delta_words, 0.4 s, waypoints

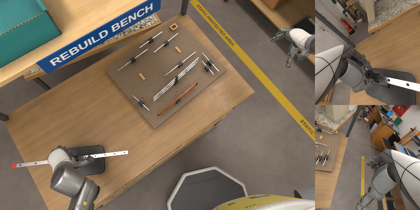R 495 822 484, 0 100 0, -23 0 97, 104, tips 9 -10 133, 25 112 135, 7 113 135, -11 113 131. L -337 940 76, 0 100 -2, 74 -2 -67, 20, tips 16 -32 134, 26 -68 135, 7 -67 134, -11 -46 60. Base. Camera 1098, 0 95 30, 100 0 0

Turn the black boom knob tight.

R down 1 away 1 tipaway 0 L left 1 up 1 tipaway 1 cw 36 close 15t500483495i498510497m500507497r500499500 B500500500
